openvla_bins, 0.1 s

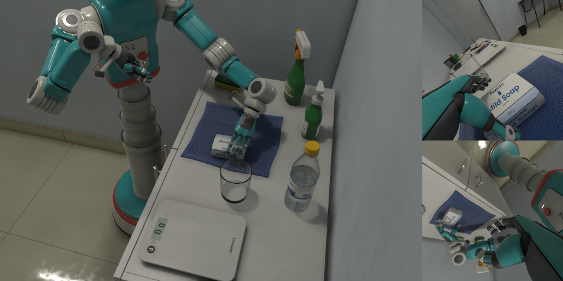R -159 -162 954, 92 38 6, -12 15 98, 30, tips 10 11 82, 15 51 83, 4 50 82, -7 27 44, -14 26 39. L 58 6 1053, -36 67 64, 24 -60 77, 63, tips 10 13 78, 14 -74 80, 2 -75 81, -9 -73 78, -19 -73 64. Camera 809, 1 -69 -72

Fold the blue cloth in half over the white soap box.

132 129 135 140 130 135 120 128 128 128 128 128 128 128 128 128 128 128 128 128 128 128 133 121 126 126 133 123 255 128 128 128 128 128 128 128 129 128 128 128 128 128 128 128
